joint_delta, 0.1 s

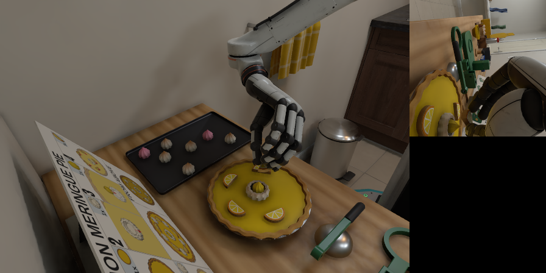R joints 54 45 79 -85 -111 35, 593 -336 969, 71 20 -67, -10 98 19, 16, tips 19 47 176, 30 86 178, 6 84 177, -18 80 173, -39 83 155. Torso joints 517. Camera 991 -122 1370, -56 -57 -60, -68 73 -6

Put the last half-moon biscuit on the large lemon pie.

R475554413521345557486t501504499i500496499
